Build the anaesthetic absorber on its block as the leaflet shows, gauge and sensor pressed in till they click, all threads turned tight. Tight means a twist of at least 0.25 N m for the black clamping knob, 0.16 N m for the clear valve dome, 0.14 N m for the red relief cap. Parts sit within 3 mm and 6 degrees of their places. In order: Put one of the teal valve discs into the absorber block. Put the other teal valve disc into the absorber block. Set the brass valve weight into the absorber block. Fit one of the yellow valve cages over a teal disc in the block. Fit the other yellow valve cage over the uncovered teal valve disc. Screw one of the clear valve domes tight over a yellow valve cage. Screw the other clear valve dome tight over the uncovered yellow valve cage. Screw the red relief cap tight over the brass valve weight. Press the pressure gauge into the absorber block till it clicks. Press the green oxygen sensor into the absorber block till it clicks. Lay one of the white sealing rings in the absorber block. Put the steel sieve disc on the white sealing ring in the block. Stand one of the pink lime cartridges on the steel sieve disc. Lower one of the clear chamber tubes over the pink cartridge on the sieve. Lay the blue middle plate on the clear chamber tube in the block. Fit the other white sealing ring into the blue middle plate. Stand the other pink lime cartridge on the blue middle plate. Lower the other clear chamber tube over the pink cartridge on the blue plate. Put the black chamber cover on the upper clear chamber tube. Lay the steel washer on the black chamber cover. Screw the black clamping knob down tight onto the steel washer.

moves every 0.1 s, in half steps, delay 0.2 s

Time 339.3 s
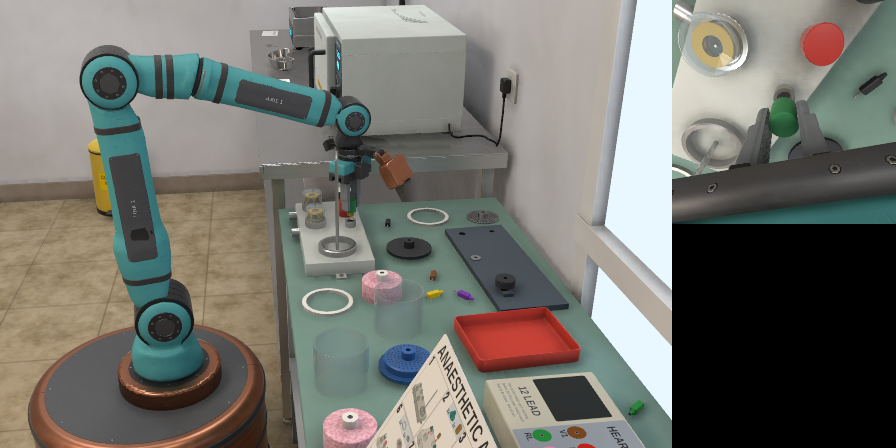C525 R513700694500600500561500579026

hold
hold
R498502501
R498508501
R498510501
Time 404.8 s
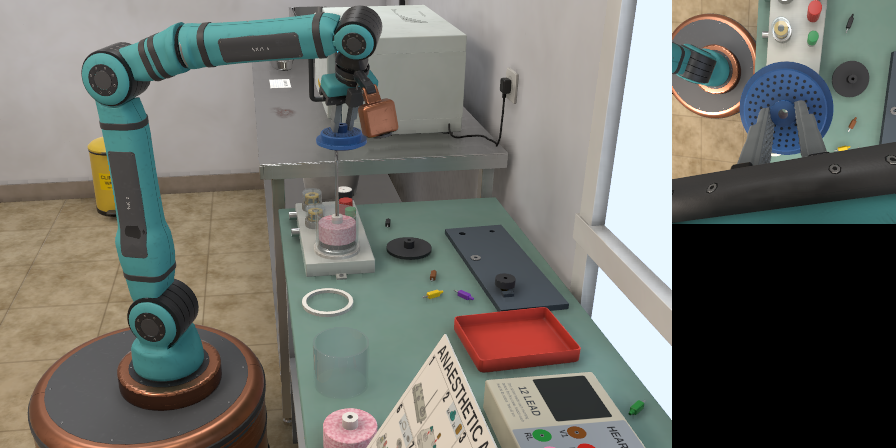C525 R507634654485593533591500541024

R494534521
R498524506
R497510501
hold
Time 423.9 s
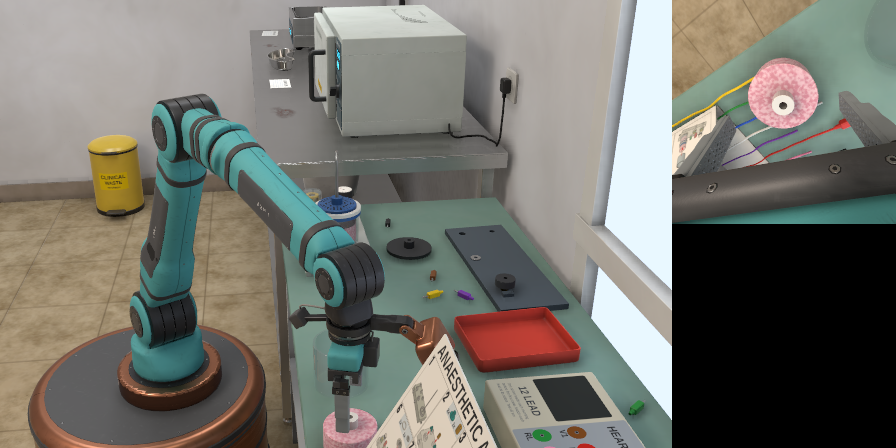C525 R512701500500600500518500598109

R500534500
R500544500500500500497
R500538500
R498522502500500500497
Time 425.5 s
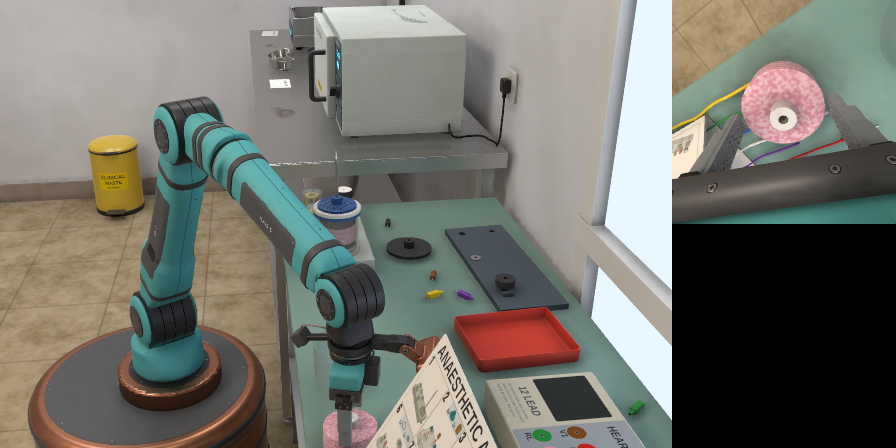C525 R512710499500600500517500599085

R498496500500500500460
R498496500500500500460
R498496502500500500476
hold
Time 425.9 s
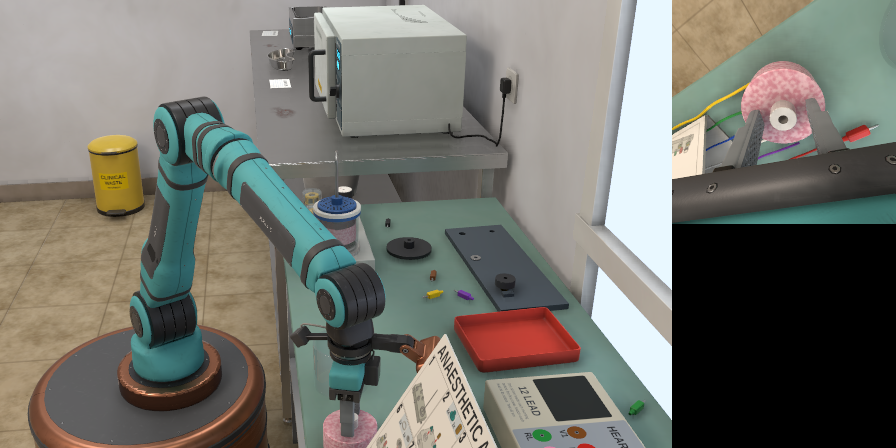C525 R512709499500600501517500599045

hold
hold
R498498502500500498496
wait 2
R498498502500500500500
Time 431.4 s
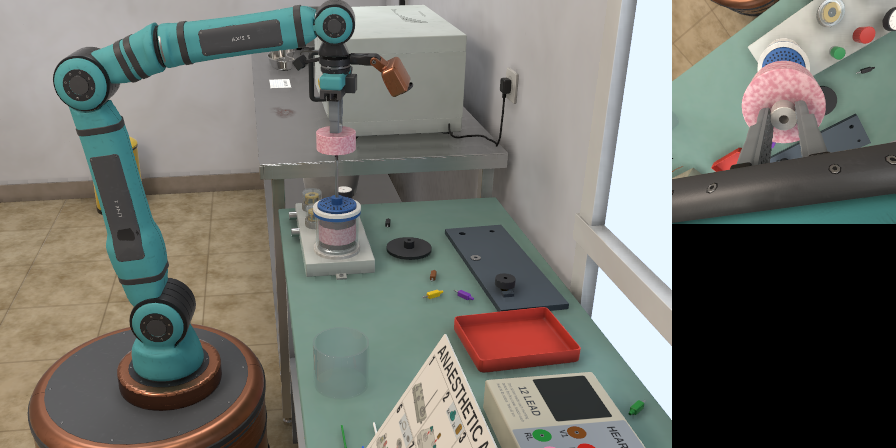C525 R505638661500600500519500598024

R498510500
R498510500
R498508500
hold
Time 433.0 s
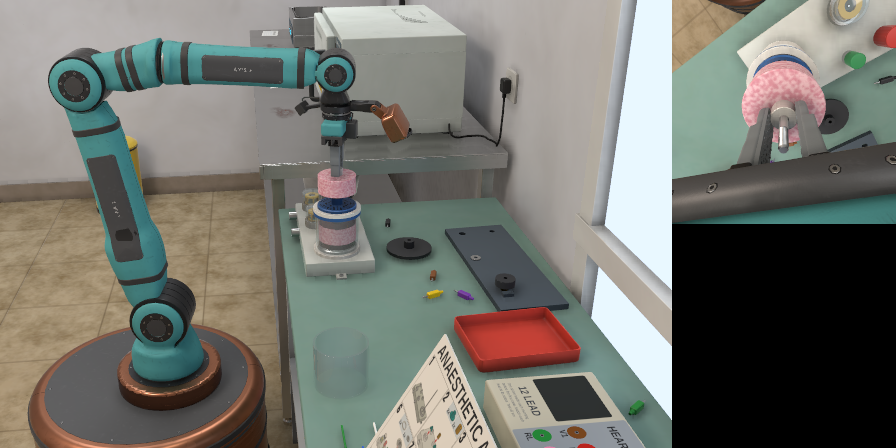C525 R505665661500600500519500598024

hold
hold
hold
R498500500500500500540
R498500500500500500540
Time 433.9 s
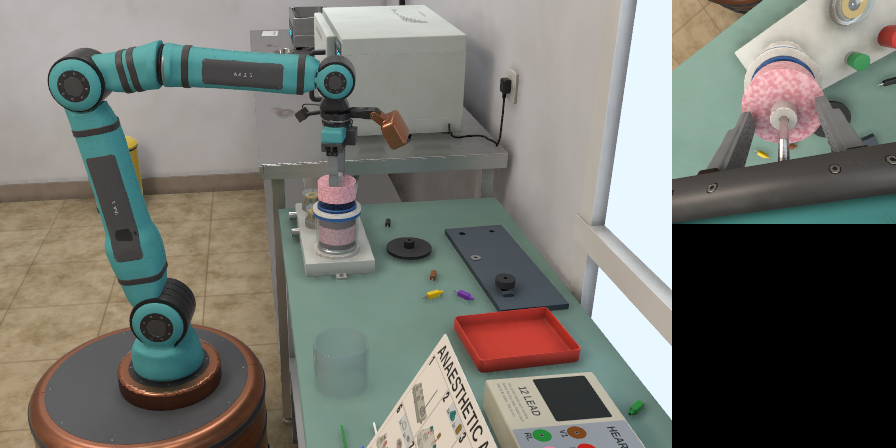C525 R505667661500600500519500598064

hold
hold
hold
hold
R498486500
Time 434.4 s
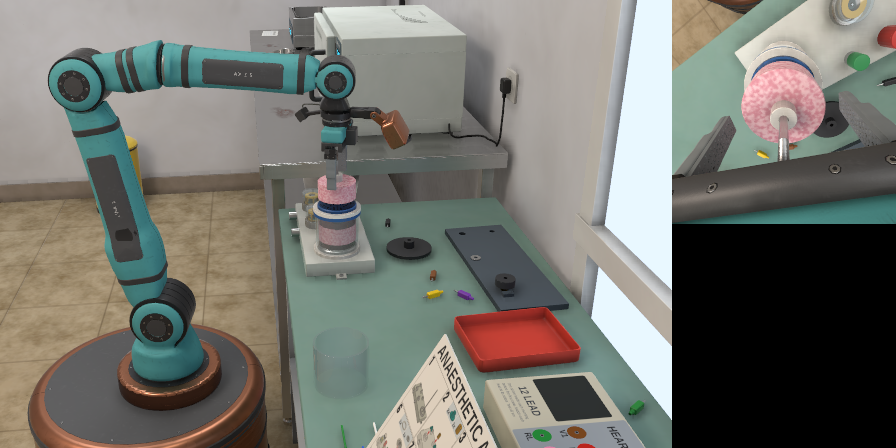C525 R505667661500600500519500598109

R498468498
R502450491
R510438478
R526446454
R539468426
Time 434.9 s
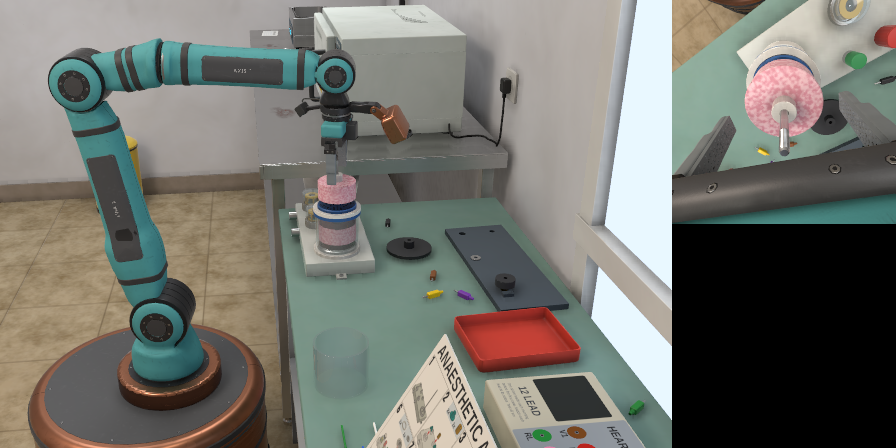C525 R505664661500600500519500598109

R544494400
R539512383
R527520375498502500500
R514524371
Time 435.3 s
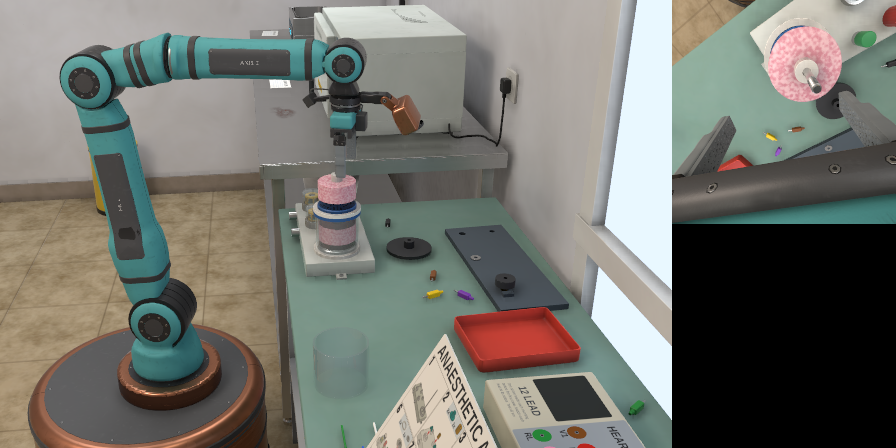C525 R512657650500600501519499598109

R501526369
R492526369
R488526370
R484528371
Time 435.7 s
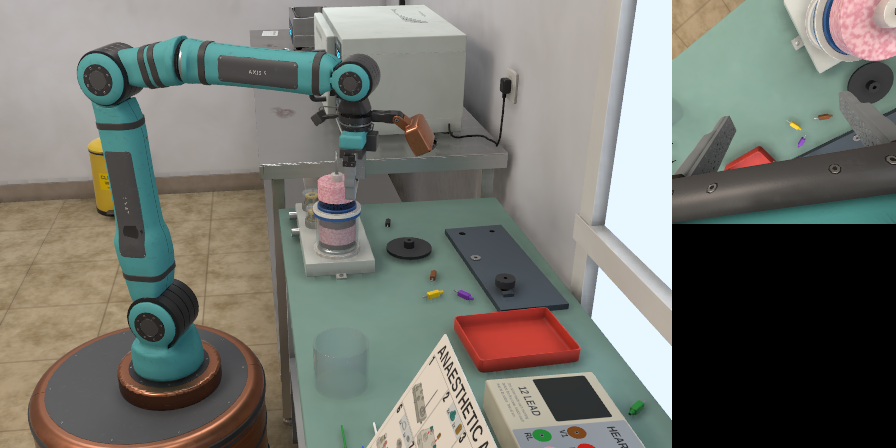C525 R516661627500600501519499598109

R484528371498502498500
R485530373
R486532372
R486534372
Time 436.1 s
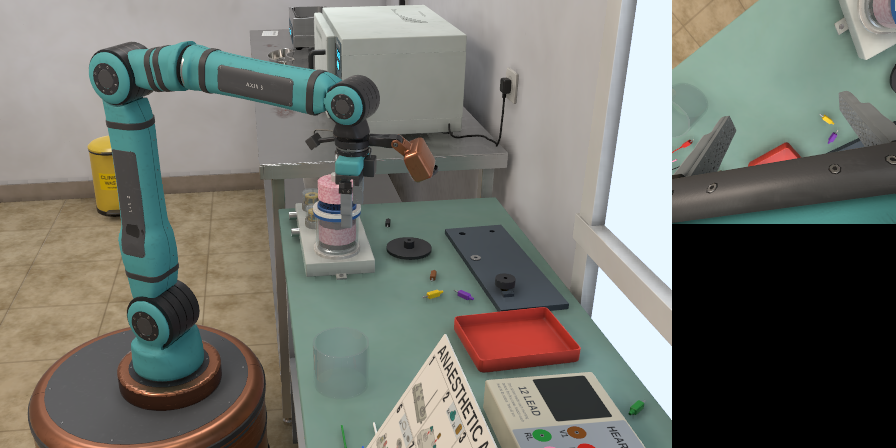C525 R514666604500600501520499598109

R488534372
R488534374498502500500
R488536374
R488538374
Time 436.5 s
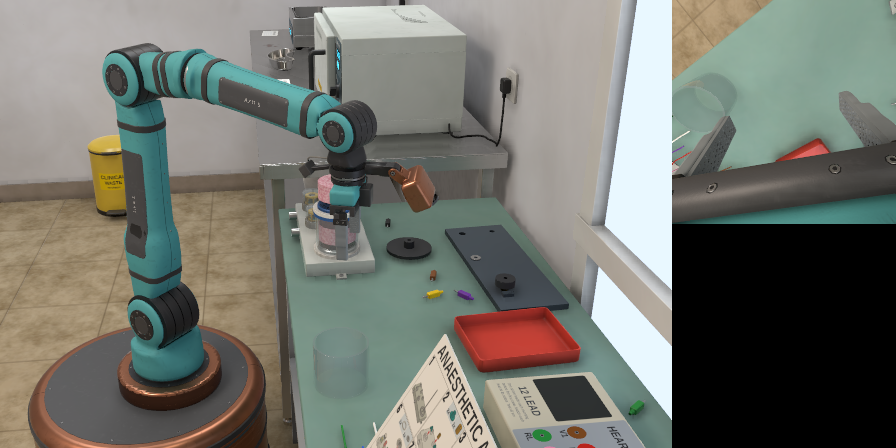C525 R512672581501600501520499598109

R487540376
R487546384
R488550400
R490556424
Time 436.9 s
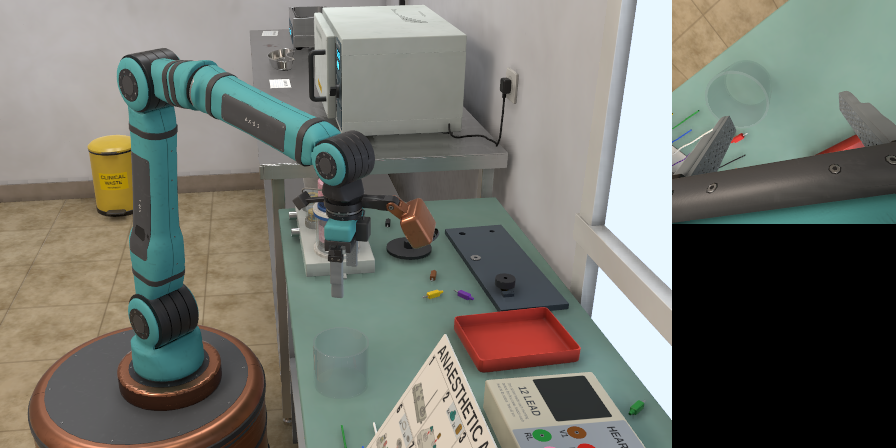C525 R510679558500600501521499598109

R493554450
R494548475
R498532490
R498516498
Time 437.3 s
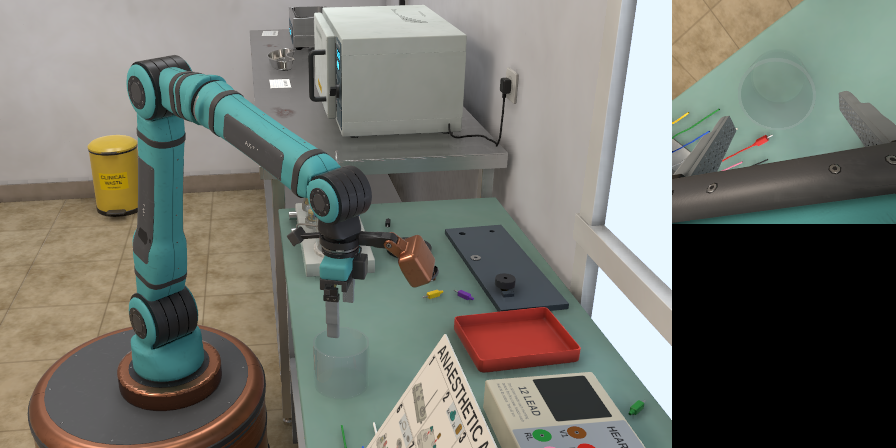C525 R508689543500600500521500598109

hold
hold
hold
hold
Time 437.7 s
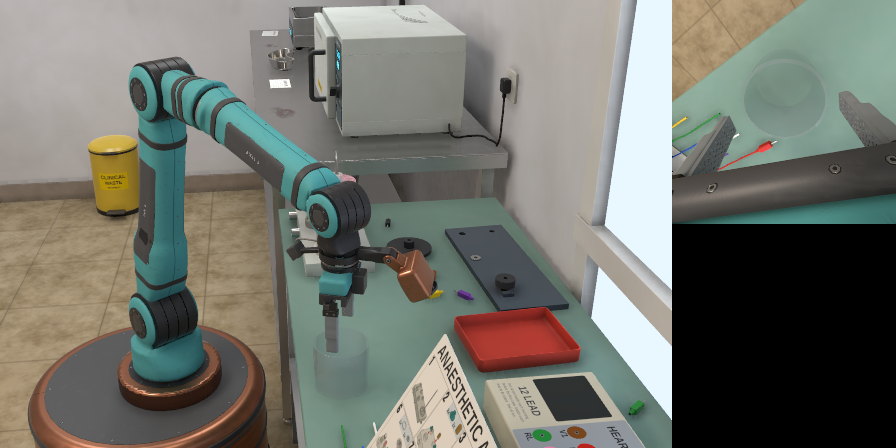C525 R508693542500600500521500598109

hold
hold
R499496504
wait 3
R500514502
R500530502
R500544502
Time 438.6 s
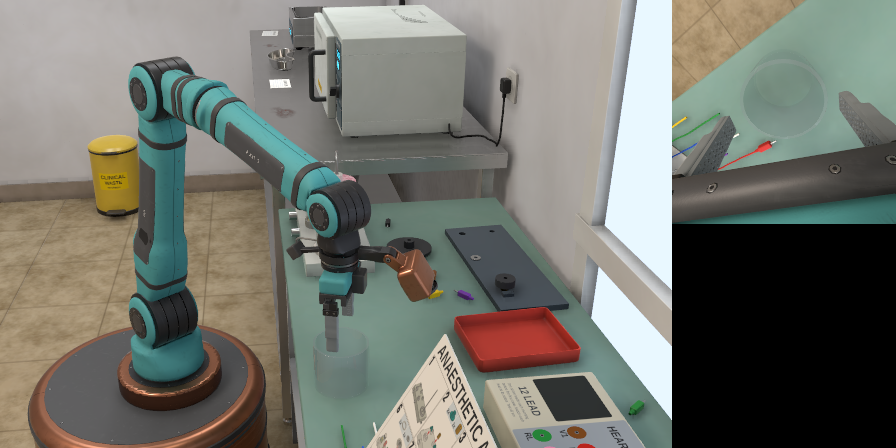C525 R508693542500600500521500598109

R498546502
R498538502
R498530502
hold
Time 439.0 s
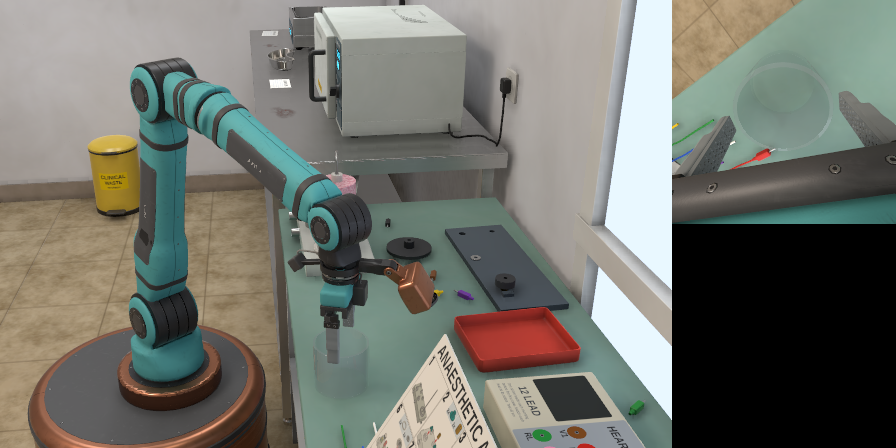C525 R508700542500600500521500598109

hold
R498498502
hold
hold
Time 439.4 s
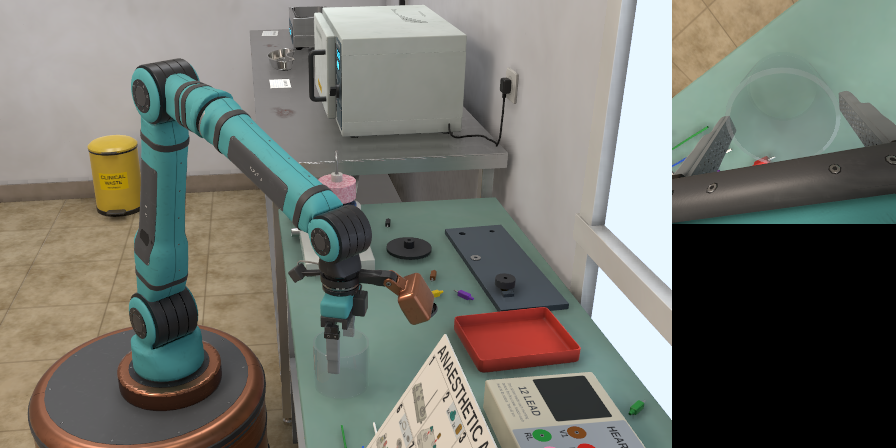C525 R509704542500600500521500598109

R498498502500500500487
hold
hold
hold
R498496500
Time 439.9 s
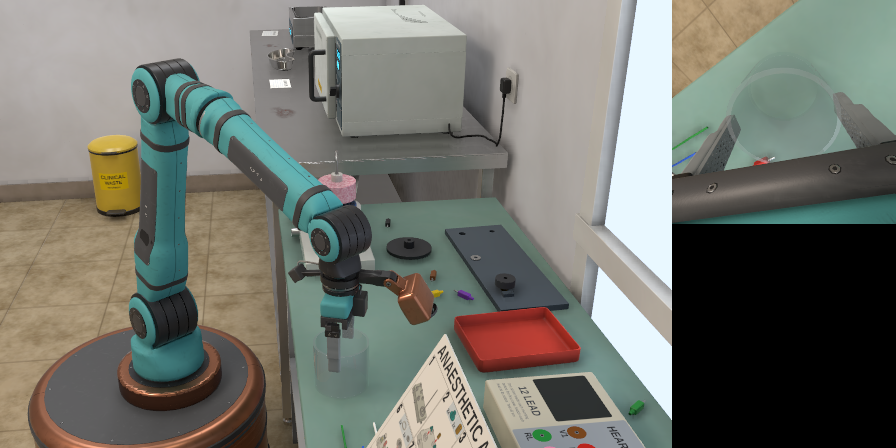C525 R508704542500600500521500598099

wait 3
R499474504
R498450511
R497418533
R497400560
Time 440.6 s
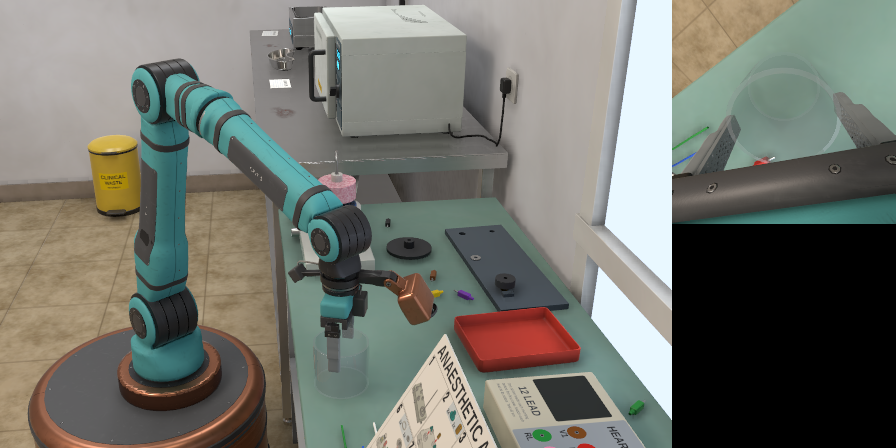C525 R508704542500600500521500598099

R495392591
R496392613
R495398628
R496402632
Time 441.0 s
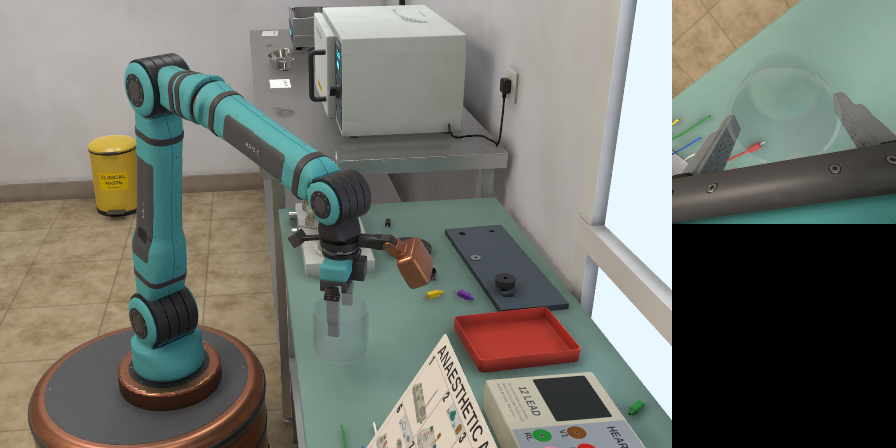C525 R508688551500600500521500598099

R494406634
R495406636502498500500
R495406636
R495406638
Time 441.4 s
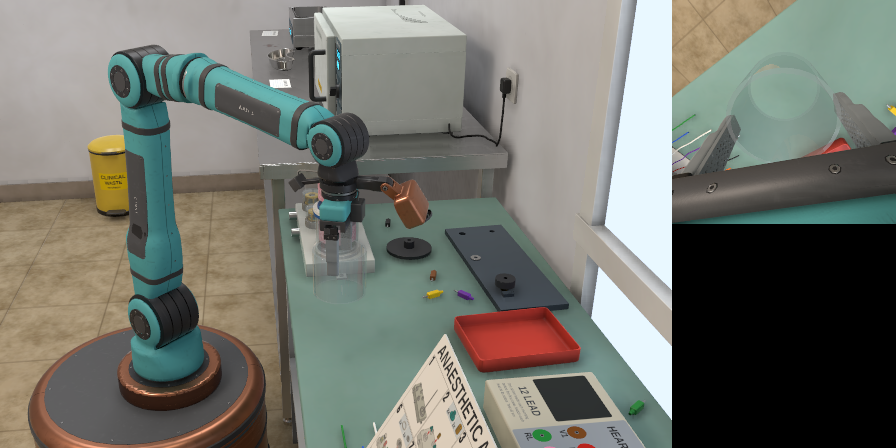C525 R508671573500600499521501598099

R496408638
R496410638500498500500
R496410640
R496412640
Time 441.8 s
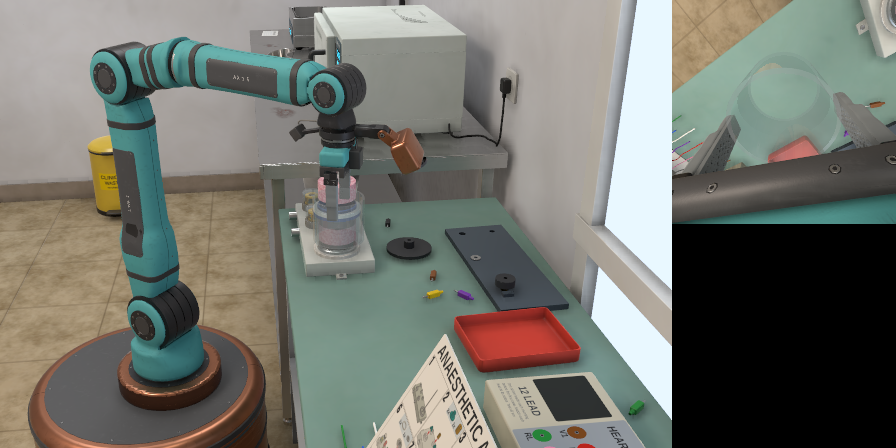C525 R507655597500600500520500598099

R496416642
R494420644502498500500
R494426644
R495434642
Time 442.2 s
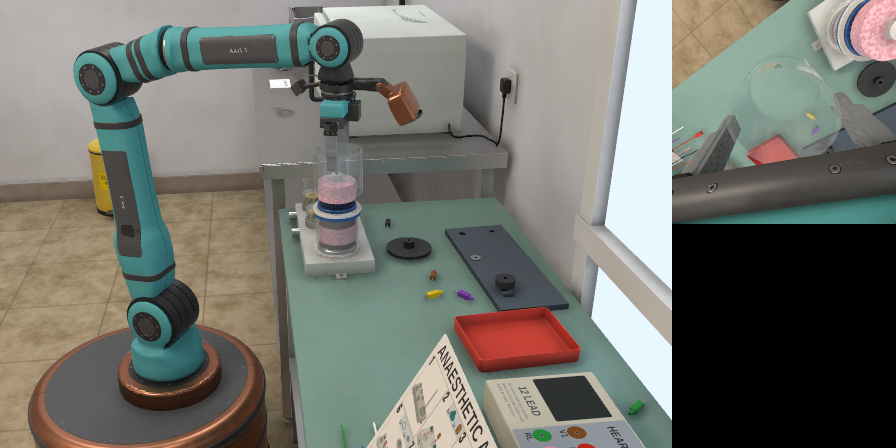C525 R507639622500600499520501598099

R495450633
R496472619
R496502594
R497532570
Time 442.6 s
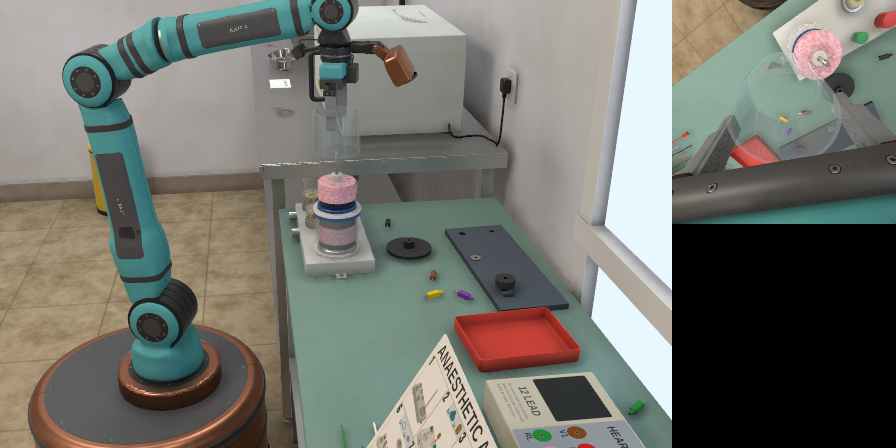C525 R506629644500600499519501598099

R498564541
R499588518
R499592504
R498586500
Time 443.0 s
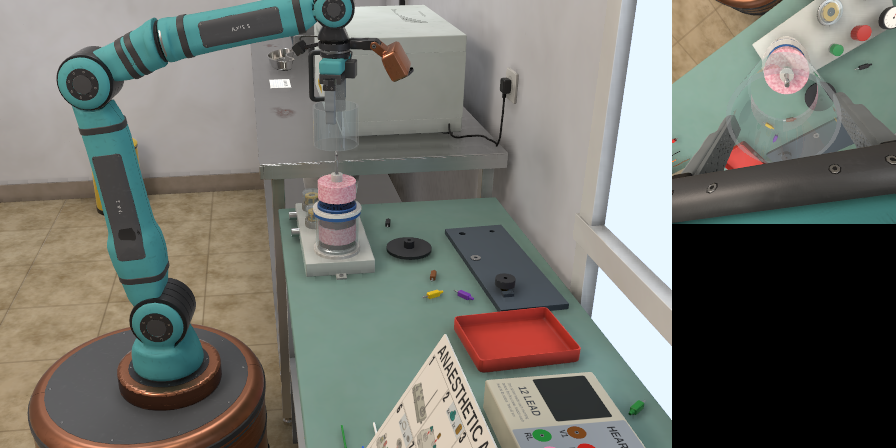C525 R505630660500600499519501598099

R498566500
R498548500
R498526500
hold
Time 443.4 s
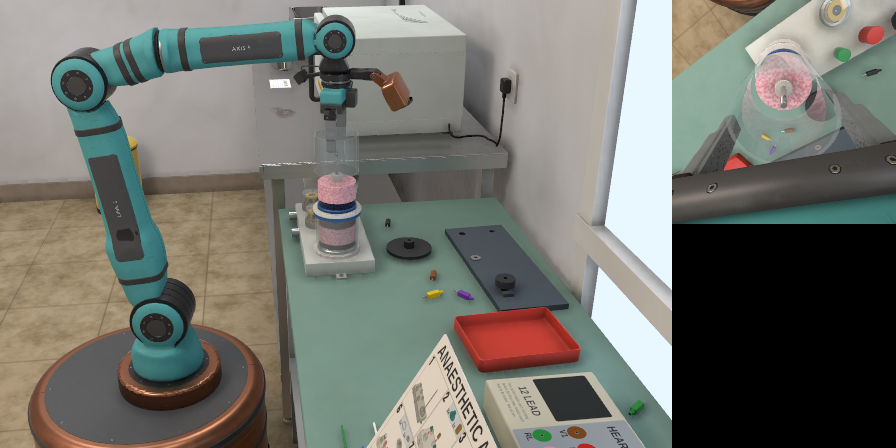C525 R505648661500600500519500598099

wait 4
R498498498
hold
hold
hold
R498514500
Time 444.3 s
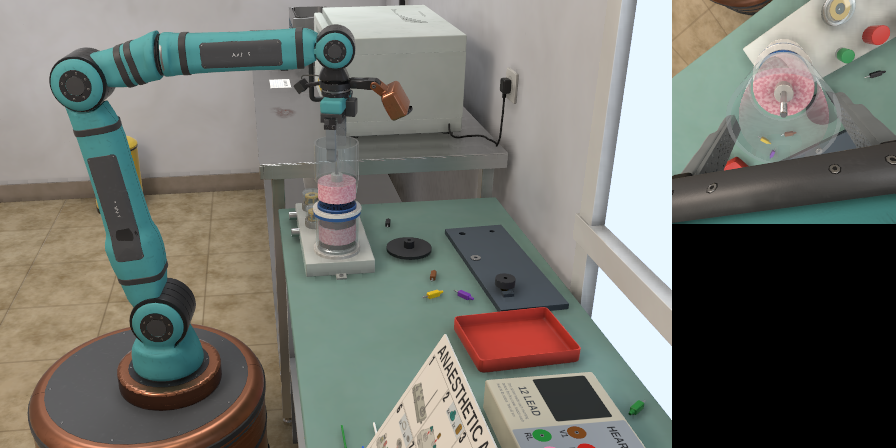C525 R505651661500600500519500598099

R498532500
R498546498
R498550498
R498550500
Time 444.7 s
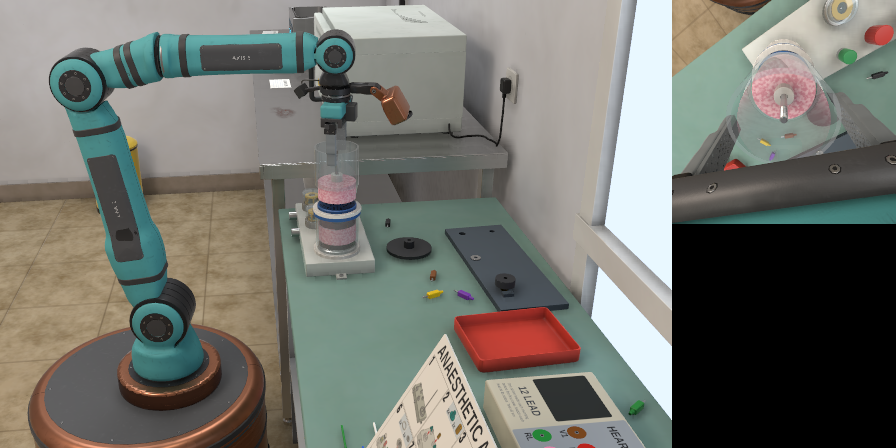C525 R505655661500600500519500598099

R498546500
R498538500
R498530500
R498518500
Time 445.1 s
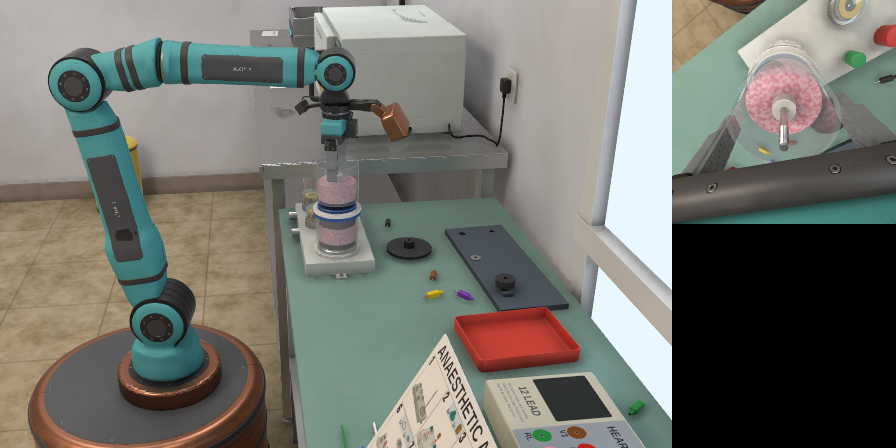C525 R505663661500600500519500598099

R498510500
R498504500
hold
hold
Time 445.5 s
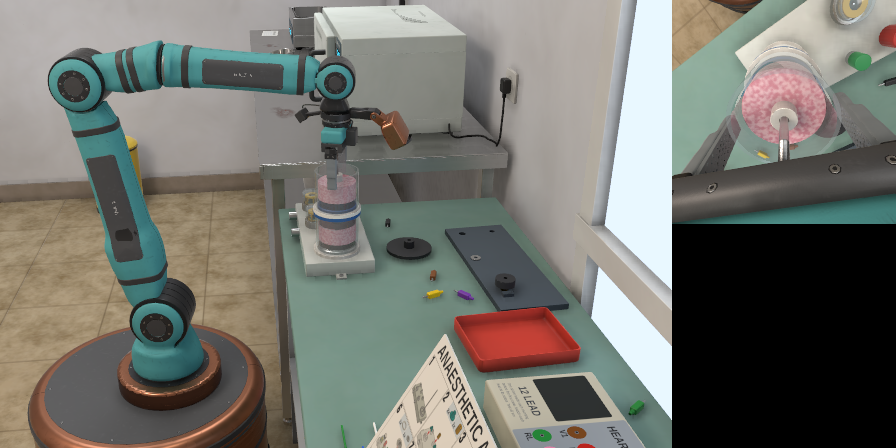C525 R505668661500600500519500598099

R498500500500500500511
hold
hold
hold
hold
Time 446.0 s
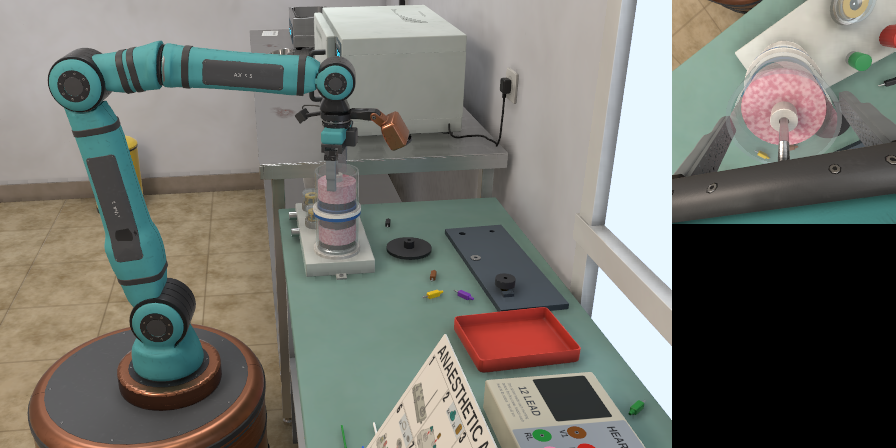C525 R505668661500600500519500598110

hold
R498486500
R498466500
R500444500
R504430497
R520434496
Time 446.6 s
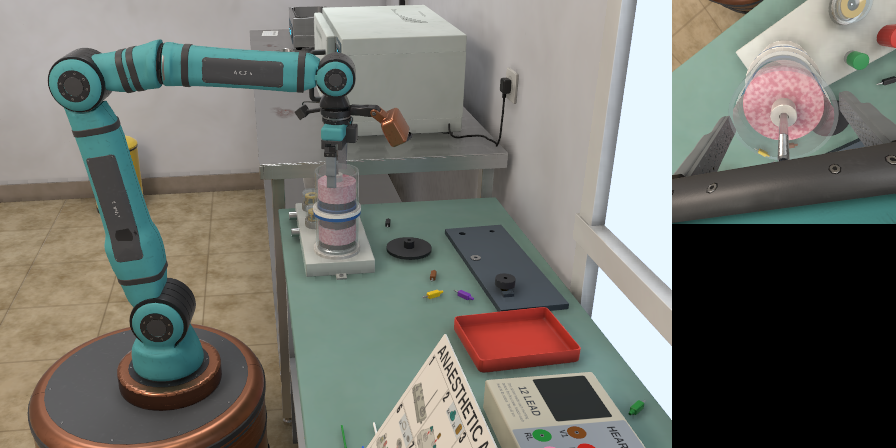C525 R505665661500600500519500598110

R540454494
R563490498500496500500
R582526503500494500500
R592558511500490500500
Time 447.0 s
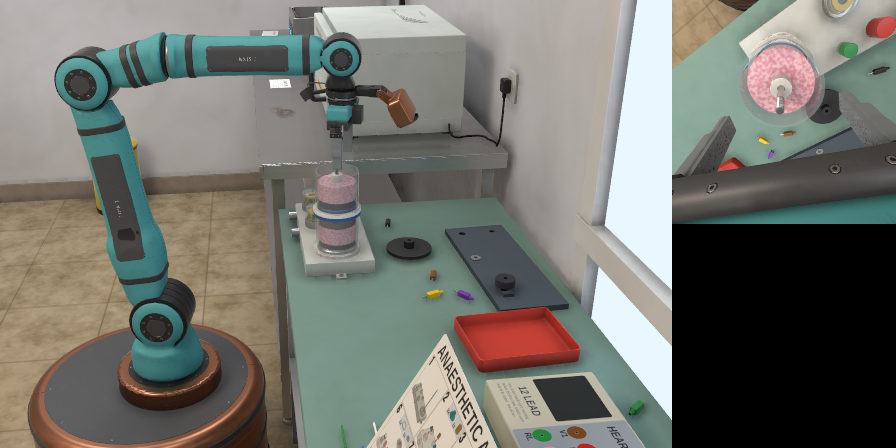C525 R509655661500600500519500598110

R593578521500490500500
R586588531500488500500
R578594538500488500500
R571598540500486498500
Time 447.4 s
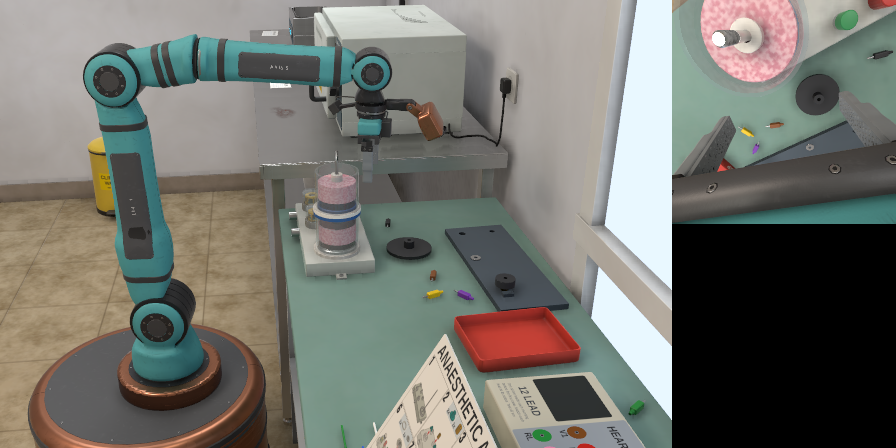C525 R526665663500600500513500599110

R568602539500486498500
R563602539502488498500
R558600535502490500500
R547596528
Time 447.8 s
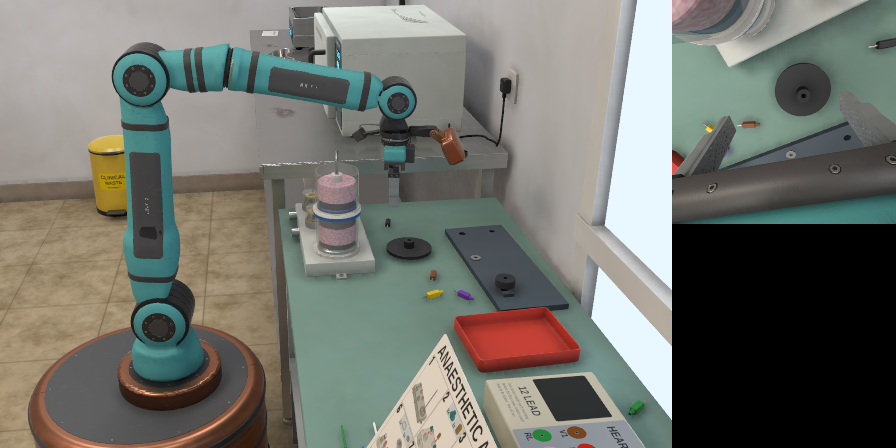C525 R540683670500600499505501600110

R532588519500496498500
R518572512500498498500
R506554506
R502534502
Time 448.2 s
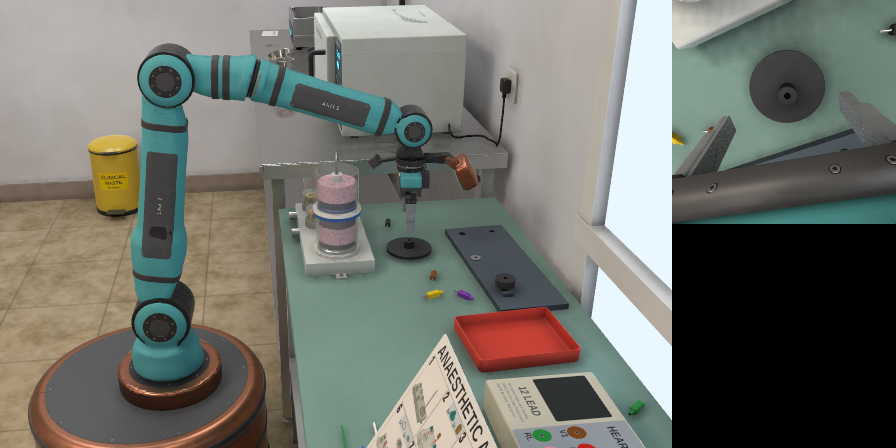C525 R547699674499600500501500600110

R500516500
R498504500
hold
hold
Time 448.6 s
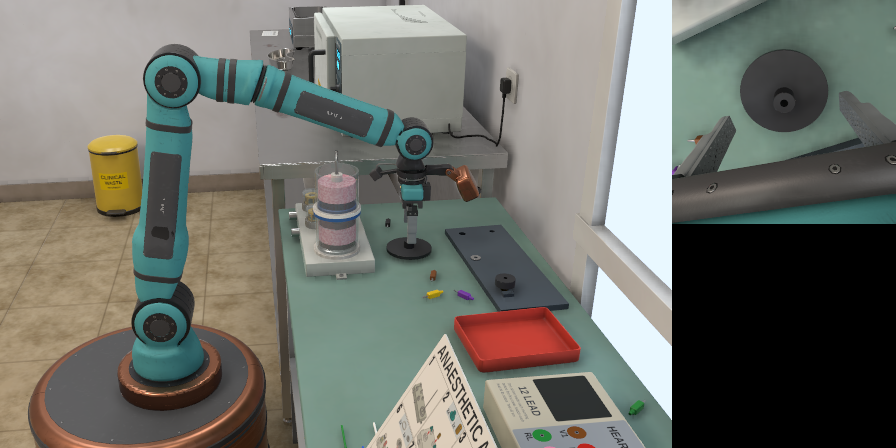C525 R549707675500600500500500600110

hold
R498518500500500500460
R498536500500500500460
R498546500500500500460
R498538500500500500460
R496522500500500500471
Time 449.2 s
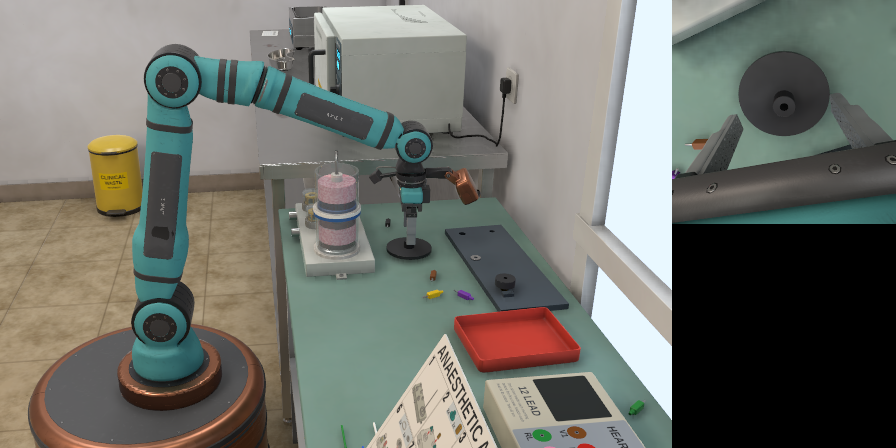C525 R548709675500600500500500600093

hold
hold
hold
hold
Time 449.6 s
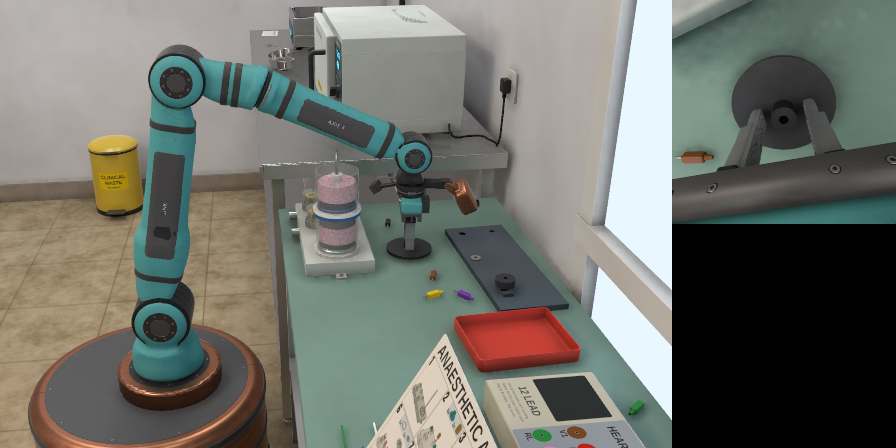C525 R548715675500600500500500600041

hold
R500498500500500500479
hold
hold
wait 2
